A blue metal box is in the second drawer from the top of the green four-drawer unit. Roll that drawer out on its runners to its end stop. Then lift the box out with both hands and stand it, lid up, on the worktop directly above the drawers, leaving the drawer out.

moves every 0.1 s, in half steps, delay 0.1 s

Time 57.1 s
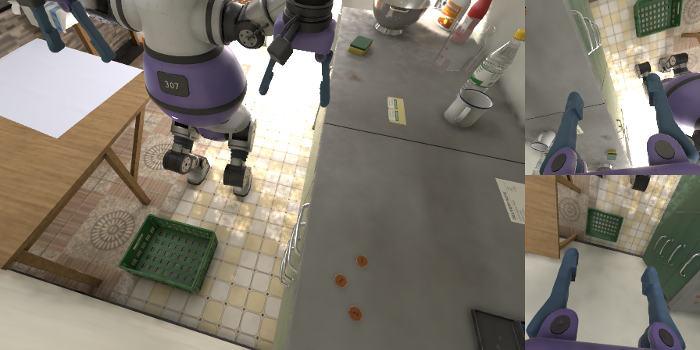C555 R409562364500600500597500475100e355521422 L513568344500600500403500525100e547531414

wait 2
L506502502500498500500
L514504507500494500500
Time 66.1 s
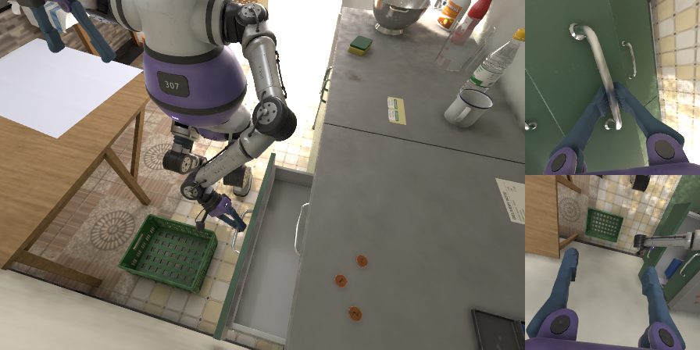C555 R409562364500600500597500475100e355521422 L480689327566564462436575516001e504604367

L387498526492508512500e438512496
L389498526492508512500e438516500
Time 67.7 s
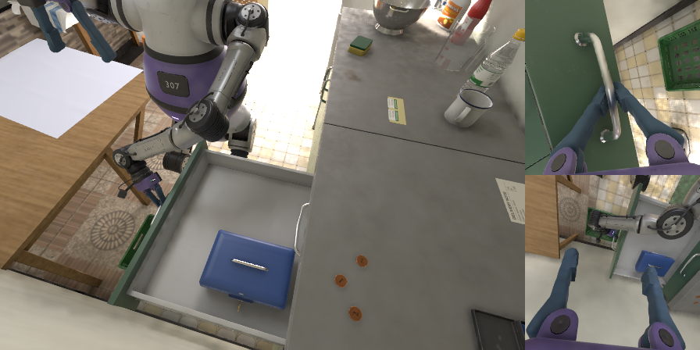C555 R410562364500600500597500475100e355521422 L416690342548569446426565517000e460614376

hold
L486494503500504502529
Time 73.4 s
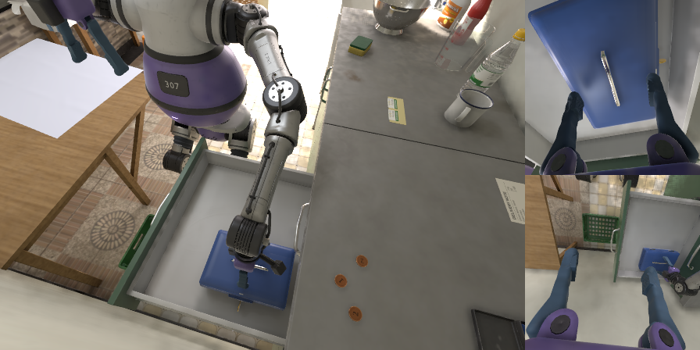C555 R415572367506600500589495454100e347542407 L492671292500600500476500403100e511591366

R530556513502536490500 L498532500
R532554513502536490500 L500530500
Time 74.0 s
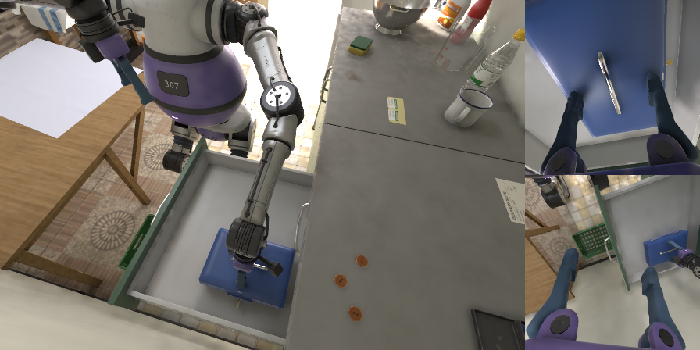C555 R425589371515599497564488424100e345547405 L491674294500600500471500404100e511593367

R534556509500536490500e500508496 L488524562500530500500e557478518
R532554509502534492500 L485524569500534500500
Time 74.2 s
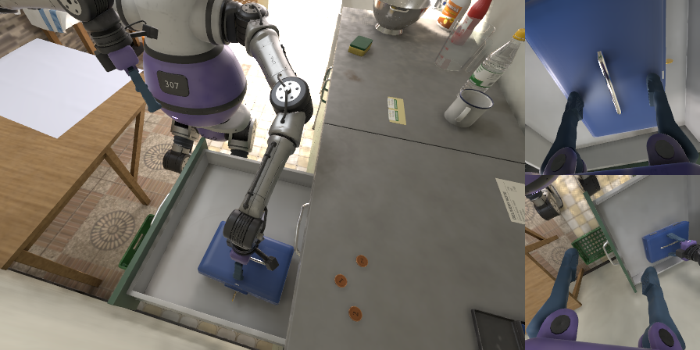C555 R429597372519598494550485414100e345550404 L489674301500600500459500409100e520589369

R532554509502534492500 L485524573500536500500
R534556509502536490500 L485524575500536502500
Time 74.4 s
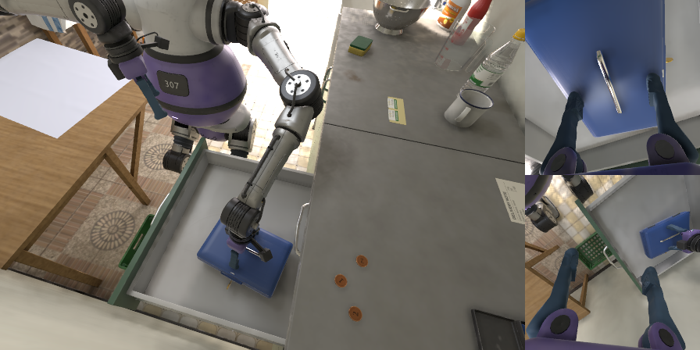C555 R432602373520598493541485410100e345550404 L488674306501600499450500414100e522587370

R532556507502536490500 L485524575502534502500
R532556507500536490500 L483524573502534502500
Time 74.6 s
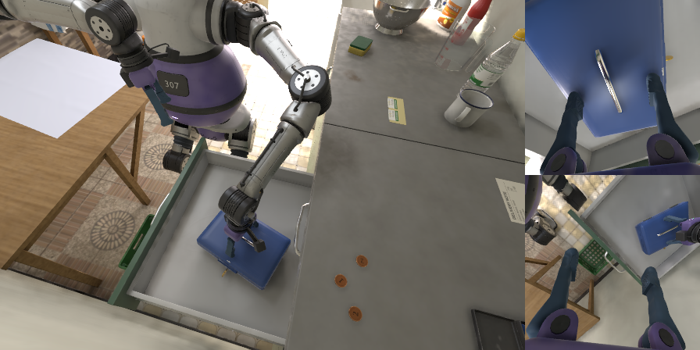C555 R436609375523597490524484404100e347552402 L485674315501600499437500423100e530585373

R530556505500536490500 L483524573502536500500
R530556503502536490500 L485524575502536500500e525496515
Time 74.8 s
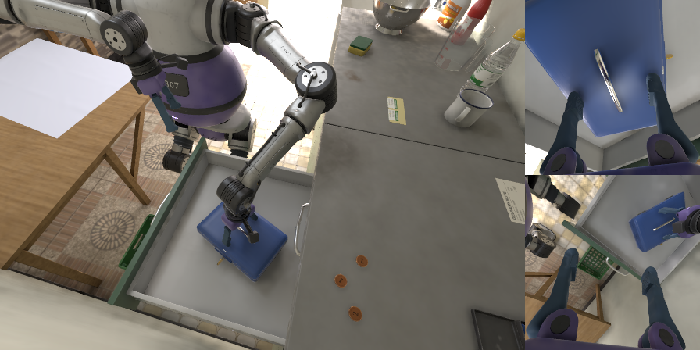C555 R439614376525596487513484402100e347553402 L484674321501600499429500429100e531585374

R530556501502536490500 L487524572502534500500e523494515
R530558501502536490500 L490524564502530500500e521500515
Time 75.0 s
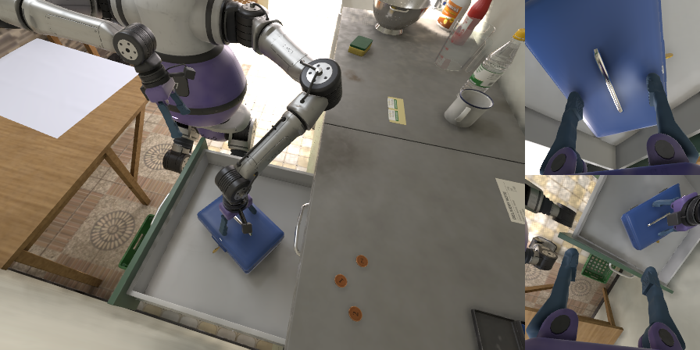C555 R442620376527595485499484401100e350554401 L482674328501600499421500439100e534583376

R528556497500536490500 L492524552502524502500e512504508
R528556495500536492500 L496524542504518502500
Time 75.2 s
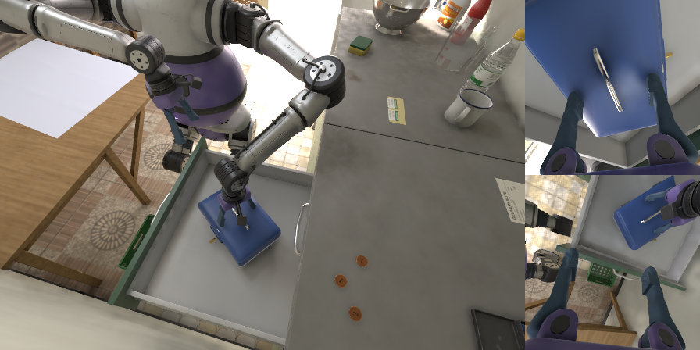C555 R446628376528594480481485403100e354557400 L480674334501600498414500449100e537582377

R526558495502536492500 L499508528504512500500
R526558493502536490500 L506488512502506500500
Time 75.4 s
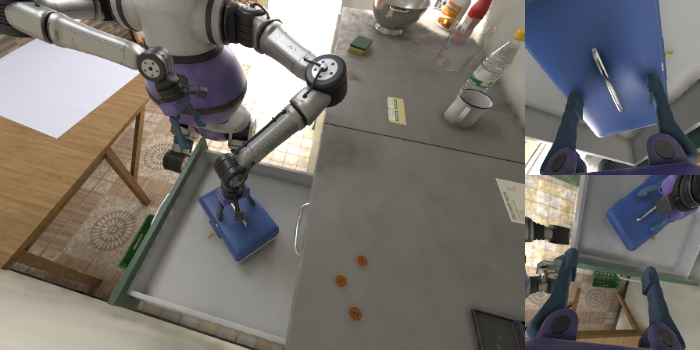C555 R449635376528593477468487406100e358559398 L480674337500600500412500452100e538582378

R524556491500536490500 L519474479
R524556493500536490500 L532466445502498502500
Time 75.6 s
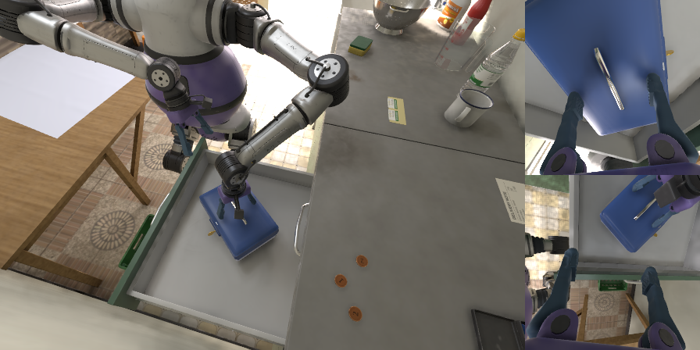C555 R452641375528592474454489412100e362561398 L482671335500600499412500453100e539581379

R524558489500536490500e540526494 L541478425
R523558485500536490500e538528495 L545494418502498502500
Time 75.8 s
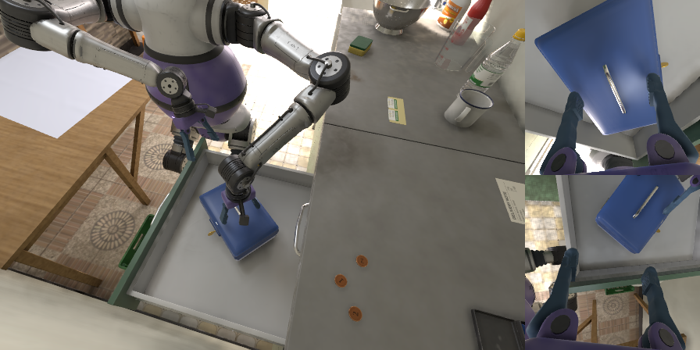C555 R455648374527591470442491419100e367564397 L486668327499600501412500452100e538581378

R521558487500534492500e536540495 L547500416502498500500
R523558487500534492500e524568493 L547500418502498500500
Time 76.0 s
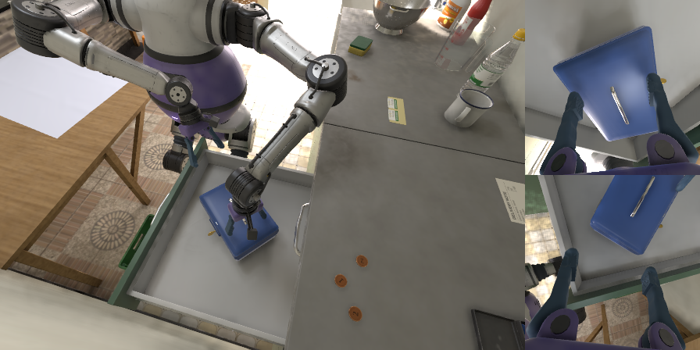C555 R456653372527591468434493425100e369566397 L490668320499600502413500451100e537581378

R523556485500536490500e516592493 L539500433
R521556487500534490500 L528500451500498500500
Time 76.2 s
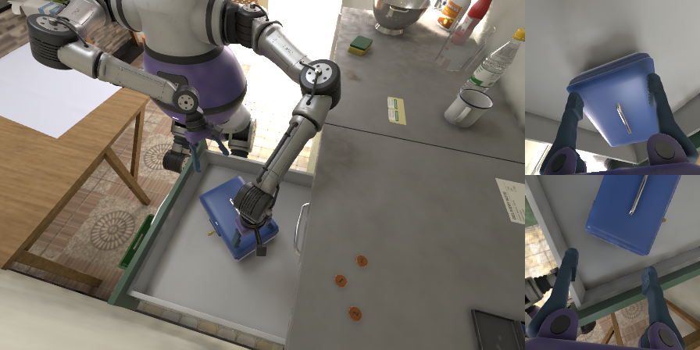C555 R459659371525590465425495434100e372573396 L495668311499600503413500451100e533583375

R516546491500528492500e508584504 L515500473
R512532492500520494500e506566504 L506502490
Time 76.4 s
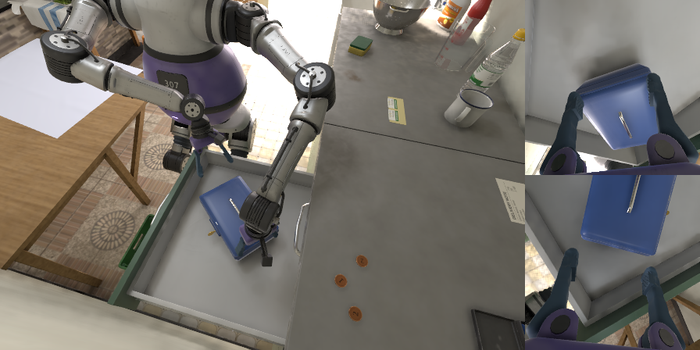C555 R461665369523589462417498444100e374582396 L498668307498600503413500450100e530584373

R504518494e508526502 L500500498
R502504498500502500500e506506500
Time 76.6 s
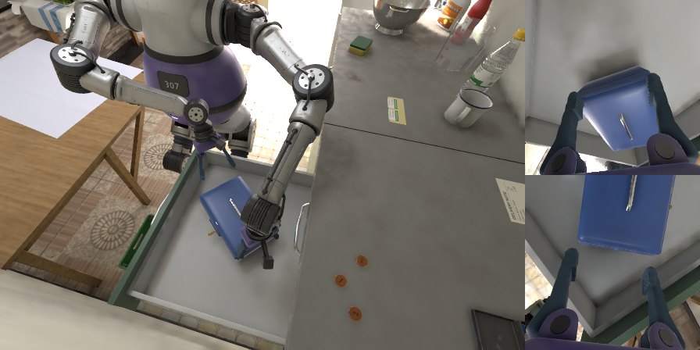C555 R462668369523589461413500450100e375591396 L498668306499600503413500450100e529585373

R500500500
R500500500
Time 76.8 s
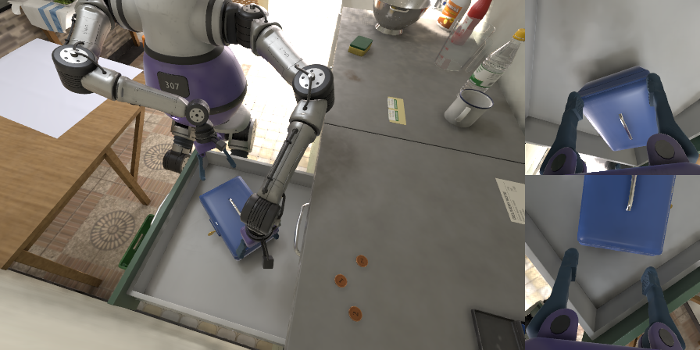C555 R462668369522589461413500450100e375591396 L498668306499600503413500450100e530585373

hold
R496504494500496500500 L508504498500496502500
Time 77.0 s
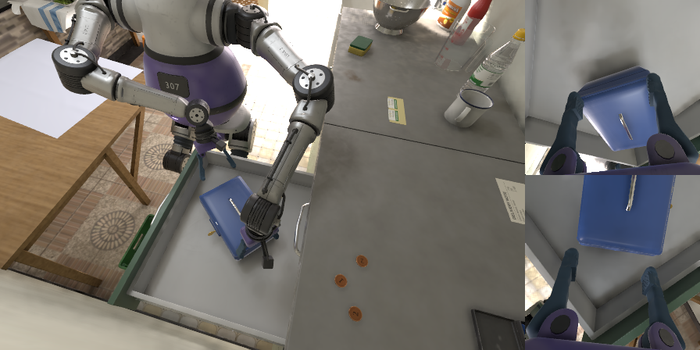C555 R462668369522589461413500450100e375591396 L498668306499600503413500450100e530585373

R491510484498490500500 L518512495500490500500
R491530482500488500500 L520530495500488500500e494508498
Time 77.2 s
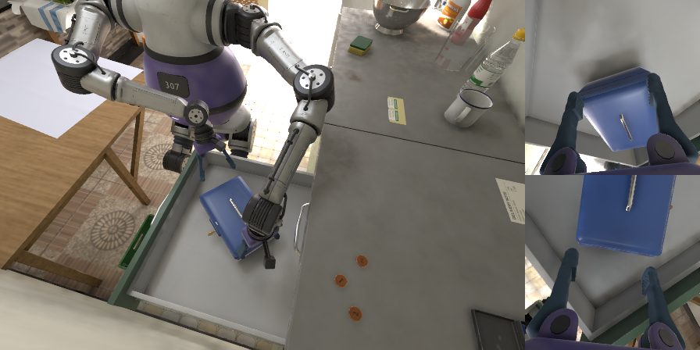C555 R461669367524589461415500447100e374592396 L500669305498600503415500447100e530586373

R492550488500490500500e494540506 L514550497500490500500
R496562494500494500500e494562512 L508562498
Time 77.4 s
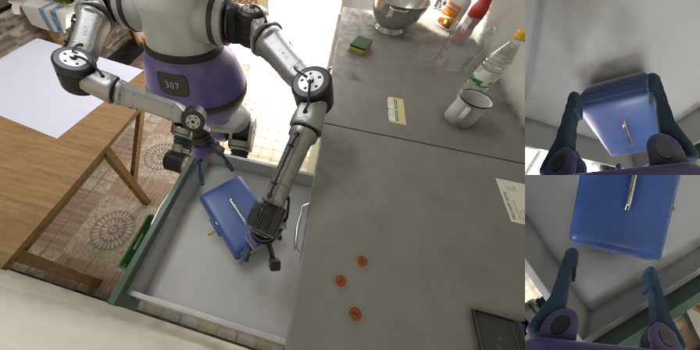C555 R461674365525589462417500444100e373596397 L502674305498600502417500444100e528588373

R498564498e497560514 L502566500500498500500
R500556500e506542512 L500556498
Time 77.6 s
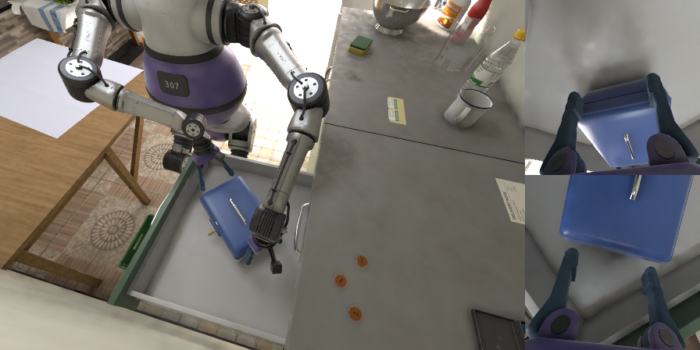C555 R460682365526589463418500443100e373603398 L502682305498600503418500443100e526592372

R502546500e506538512 L500546500
R506528492e506534512 L496528508
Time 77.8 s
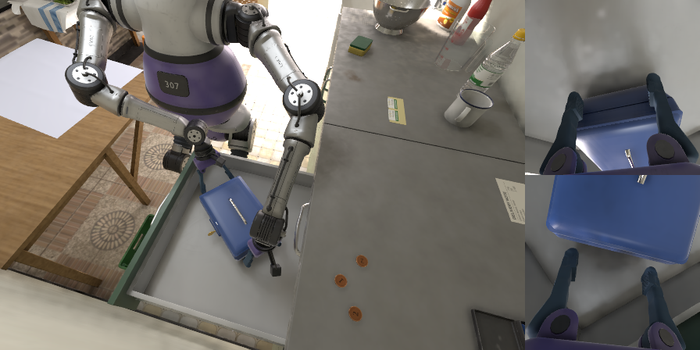C555 R461687365525589463418500443100e374607400 L502687305498600503418500443100e524595372

R509510484e510522508 L489510516
R511500484e514508505 L487500518
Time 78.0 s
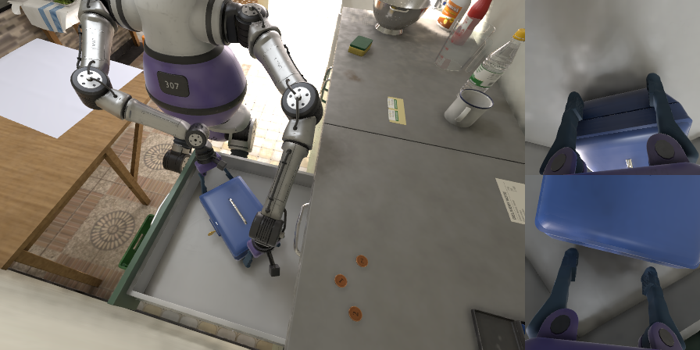C555 R461688363525589463418500443100e375609401 L501689307498600503418500443100e525595372

R511498486e514502503 L489498516
R508488488 L490490512
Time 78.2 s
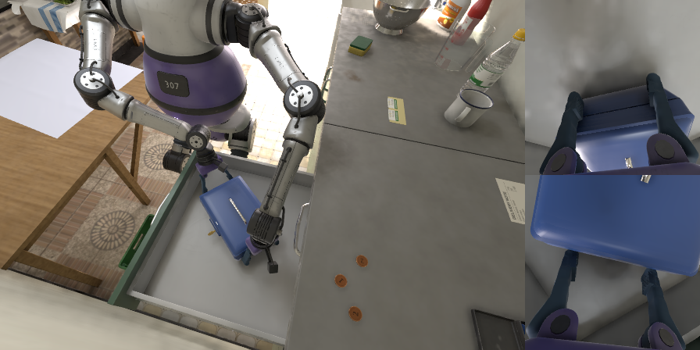C555 R462689363525590464418500443100e376610401 L501688307499600502418500443100e526595372

R506476488 L488478512
R507456486 L488460512
